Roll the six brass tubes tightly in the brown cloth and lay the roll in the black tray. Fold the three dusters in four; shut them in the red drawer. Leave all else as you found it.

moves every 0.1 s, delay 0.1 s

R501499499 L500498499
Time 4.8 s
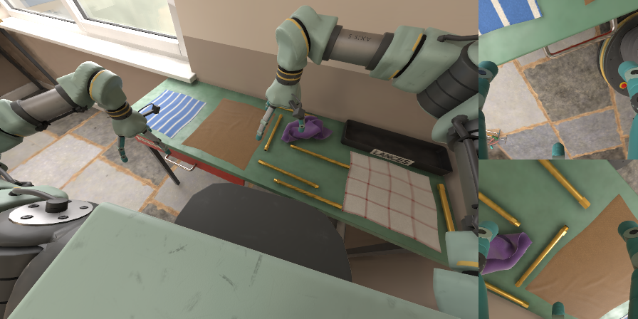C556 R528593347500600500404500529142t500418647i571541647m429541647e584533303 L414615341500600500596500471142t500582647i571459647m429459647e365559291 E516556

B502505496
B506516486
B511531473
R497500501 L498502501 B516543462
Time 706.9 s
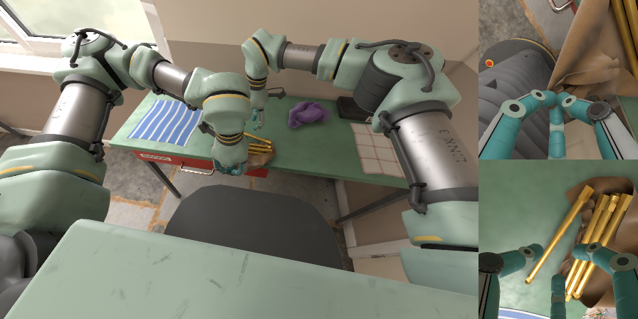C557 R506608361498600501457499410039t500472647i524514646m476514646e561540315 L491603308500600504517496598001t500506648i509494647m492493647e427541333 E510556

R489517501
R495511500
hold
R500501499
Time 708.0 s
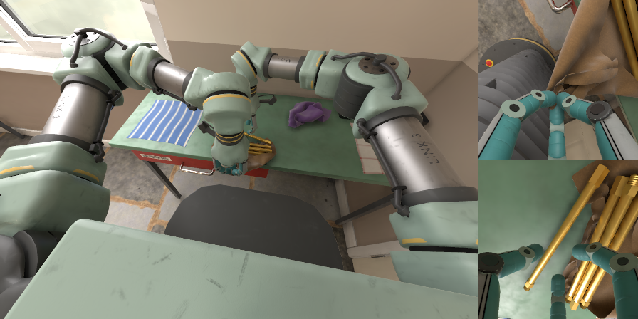C557 R502614362499600500456500410039t500472647i524514646m476514646e555544316 L491603308500600504517496598001t500506648i509494647m492493647e427541333 E510556

hold
R501499498
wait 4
R500502499
R500506499
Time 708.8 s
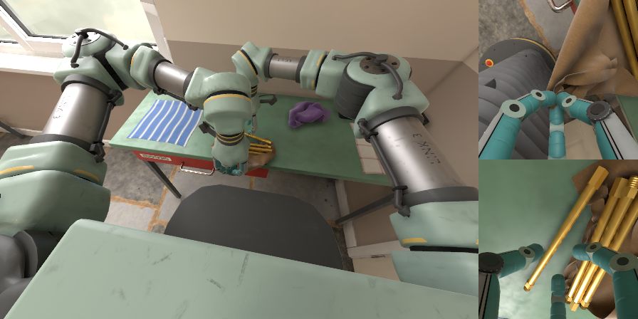C557 R502614362499600500456500410039t500472647i524514646m476514646e555544316 L491603308500600504517496598001t500506648i509494647m492493647e427541333 E510556

R500511499
R501515498
R501518498
R501519498
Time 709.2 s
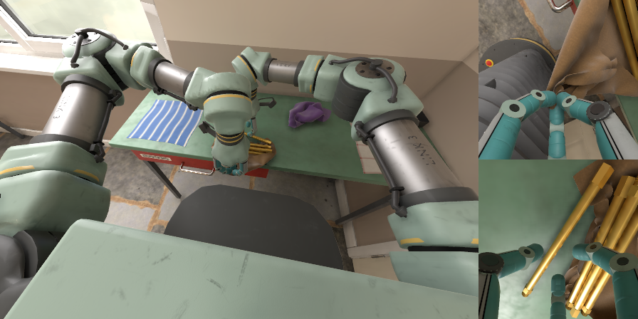C557 R502618362499600500456500410039t500472647i524514646m476514646e555546316 L491603308500600504517496598001t500506648i509494647m492493647e427541333 E510556

R501517499
R501513499
hold
hold
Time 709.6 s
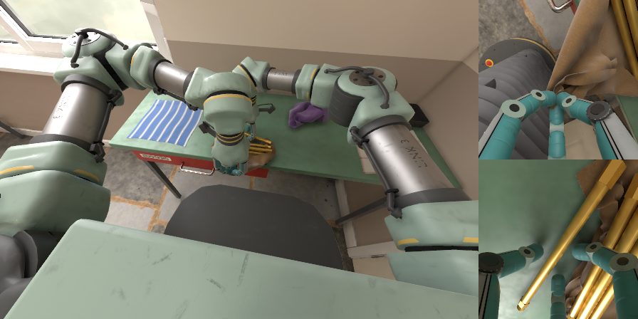C557 R502623362499600500456500410039t500472647i524514646m476514646e555550316 L491603308500600504517496598001t500506648i509494647m492493647e427541333 E510556

hold
R500499499
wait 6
Rt500502500i498499500m501499500
Rt500511500i491495500m509495500
Rt500512500i490494500m510495500
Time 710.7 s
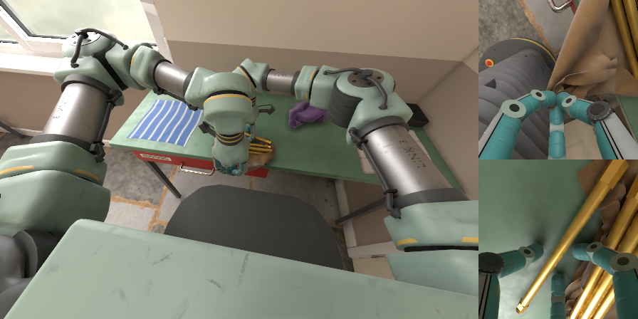C557 R502624362499600500456500410039t500472647i524514646m476514646e554551316 L491603308500600504517496598001t500506648i509494647m492493647e427541333 E510556

Rt500512500i490494500m510494500
Rt500501499i499499499m501499499
Rt500505497i494496496m505496497
Rt500509494i489493492m510493493
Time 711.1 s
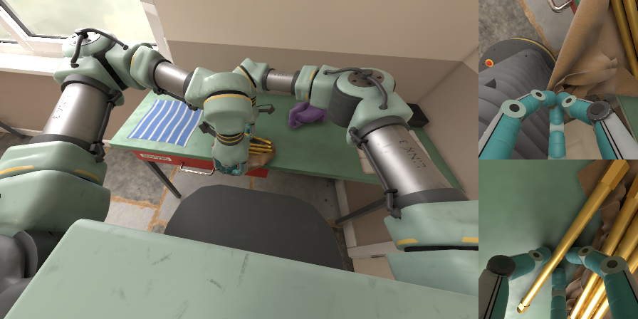C557 R502624363499600501456500410021t500481648i516510647m485510647e554551316 L491603308500600504517496598001t500506648i509494647m492493647e427541333 E510556

Rt500512494i487491492m513492492
Rt500513494i488492493m512492493
Rt500511496i494494497m506494497
Rt500506498i501497501m499497501
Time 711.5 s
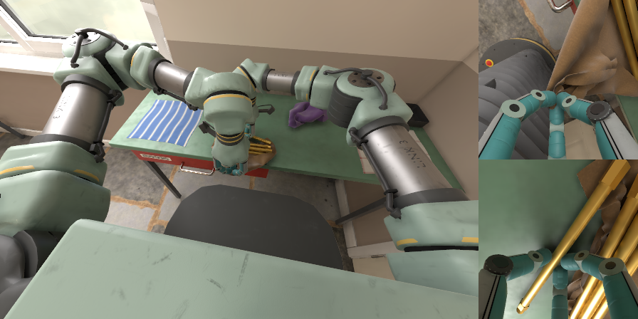C557 R502624362499600500456500410010t500483645i507508642m493508642e555551316 L491603308500600504517496598001t500506648i509494647m492493647e427541333 E510556

Rt500504499i504498502m496499502
hold
hold
hold
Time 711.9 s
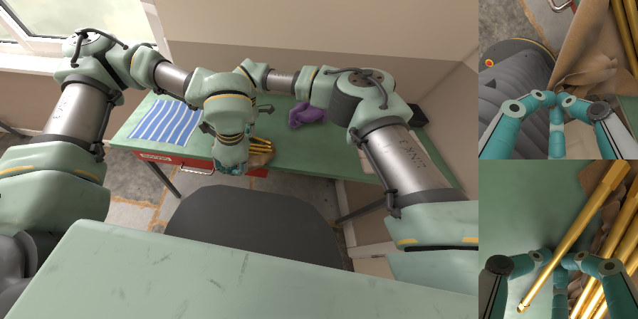C557 R502624363499600501456500410011t500483646i508508643m491508643e555551316 L491603308500600504517496598001t500506648i509494647m492493647e427541333 E510556

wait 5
R501496498t500506498i501497500m499497500
R501492497
R501485497
R500479496
R500476494500499500500
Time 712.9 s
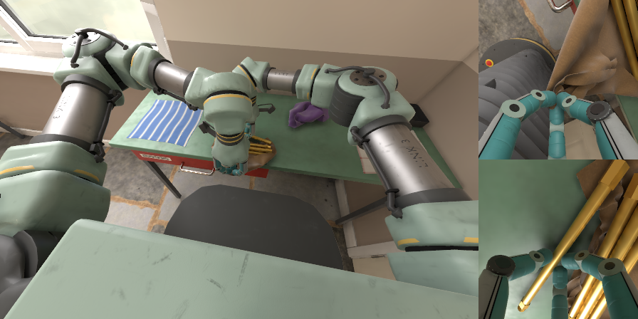C557 R502622362499600500456500410011t500484646i509508644m491508644e555550316 L491603308500600504517496598001t500506648i509494647m492493647e427541333 E510556

R499476492500498500500
R499479489500495500500
R498483485500492500500
R497487481500489500500
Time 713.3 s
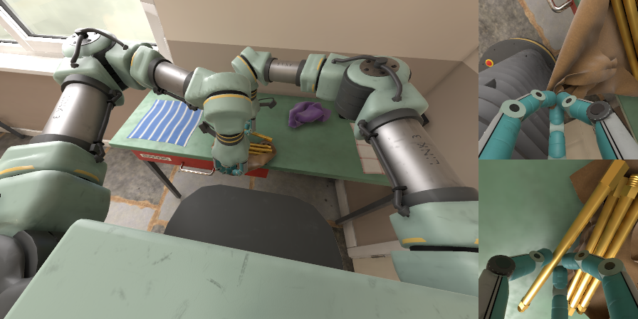C557 R502616360499600501458500409011t500484646i509508644m491508644e556545316 L491603308500600504517496598001t500506648i509494647m492493647e427541333 E510556

R496490478500488500500
R496492476500487500500
R496494475500487500500
R496497475499488500500
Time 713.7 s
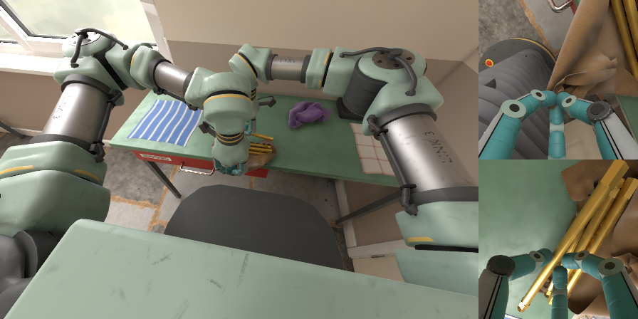C557 R501612355499600501469500405011t500484646i509508644m491508644e559542315 L491603308500600504517496598001t500506648i509494647m492493647e427541333 E510556

R496500476499490500500
R497501479499492500500
R497502483500494500500
R498501489
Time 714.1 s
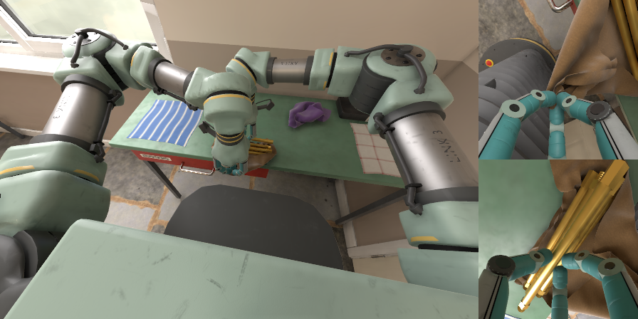C557 R499612347500600500481500402011t500484646i509508644m491508644e561541315 L491603308500600504517496598001t500506648i509494647m492493647e427541333 E510556

R499500493
hold
hold
hold
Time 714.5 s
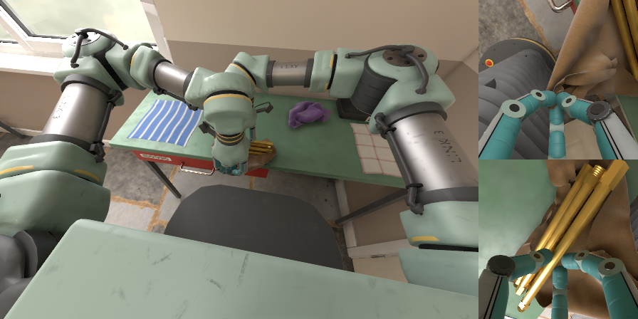C557 R499613345500600500484500401011t500484646i509508644m491508644e562541315 L491603308500600504517496598001t500506648i509494647m492493647e427541333 E510556

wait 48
R501499499
R501501499
R501503500
R501504500
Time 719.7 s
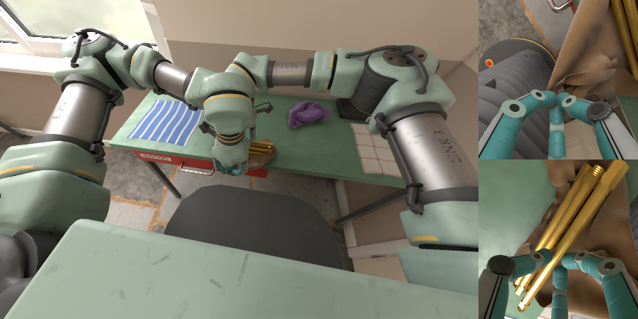C557 R499613345500600500484500401011t500484646i509508644m491508644e562541315 L491603308500600504517496598001t500506648i509494647m492493647e427541333 E510556

R500505500
R500505500
R500506499
R501505500
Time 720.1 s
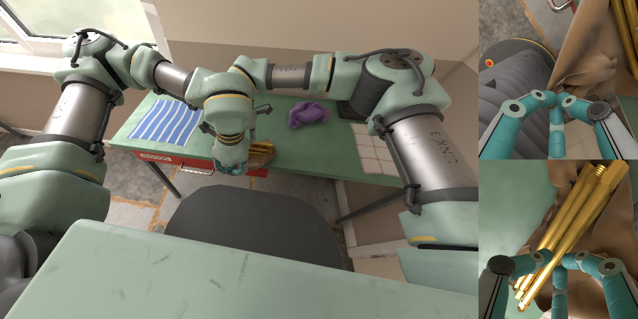C557 R499615345499600500484500401011t500484646i509508644m491508644e561542315 L491603308500600504517496598001t500506648i509494647m492493647e427541333 E510556

R501505499
R501503500
hold
hold
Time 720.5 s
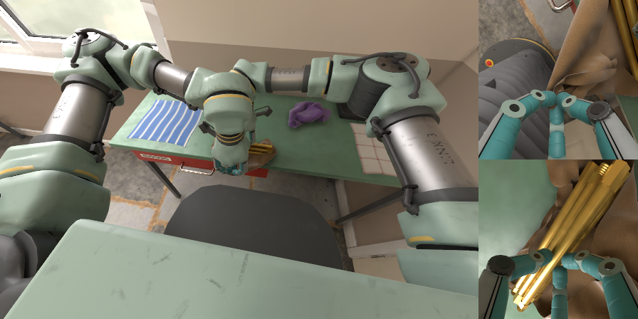C557 R499617345500600500484500401011t500484646i509508644m490508644e561543315 L491603308500600504517496598001t500506648i509494647m492493647e427541333 E510556

hold
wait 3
Rt500503498i501497500m499498500
Rt500498499i506500501m494500501
Rt500492501i512503503m489504503
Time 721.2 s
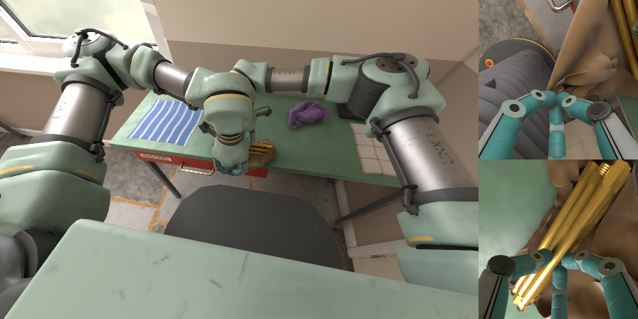C557 R499617345500600500484500401011t500484646i509509644m490508644e561544316 L491603308500600504517496598001t500506648i509494647m492493647e427541333 E510556

Rt500491501i513504503m488505503
Rt500492501i512504502m489505502
Rt500496500i509503501m495502500
Rt500499500
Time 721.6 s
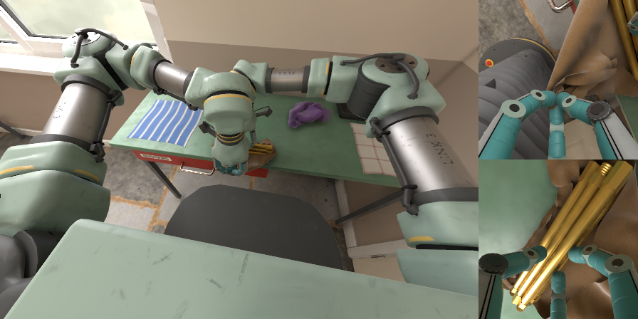C557 R499617345500600500484500401032t500475647i520512646m479512647e561544315 L491603308500600504517496598001t500506648i509494647m492493647e427541333 E510556

Ri502501500
Ri498499500
hold
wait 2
R500495499
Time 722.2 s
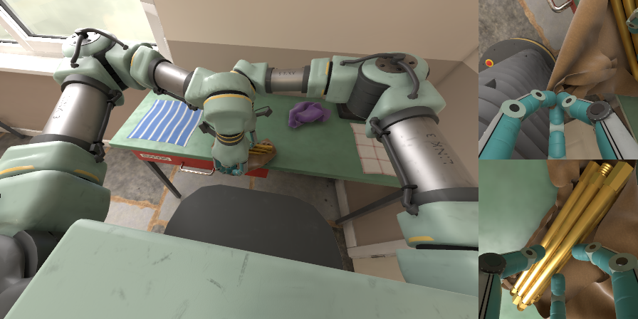C557 R499617345500600500484500401036t500474647i523513647m477513646e561544315 L491603308500600504517496598001t500506648i509494647m492493647e427541333 E510556

R501489499
R502482500
R504477501
R510477503
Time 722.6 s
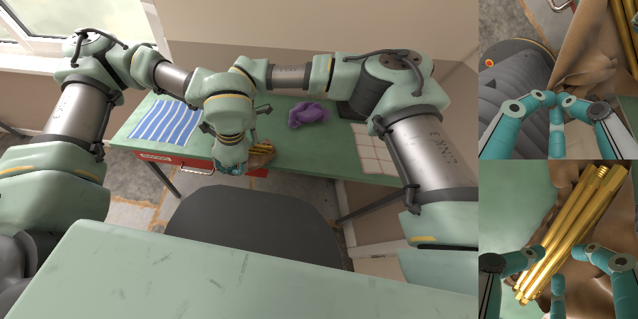C557 R499614346500600500484500401036t500474647i523513647m477513646e561542315 L491603308500600504517496598001t500506648i509494647m492493647e427541333 E510556

R515480505
R521483508
R524486510
R526487510
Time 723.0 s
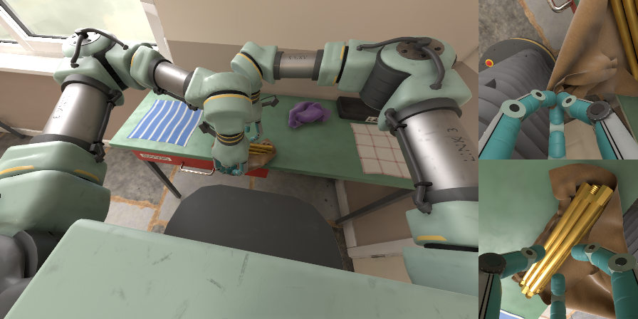C557 R504608348499600500484500401036t500474647i523513647m477513646e564538314 L491603308500600504517496598001t500506648i509494647m492493647e427541333 E510556

R526488510
R523489509
R518491507
R511494504
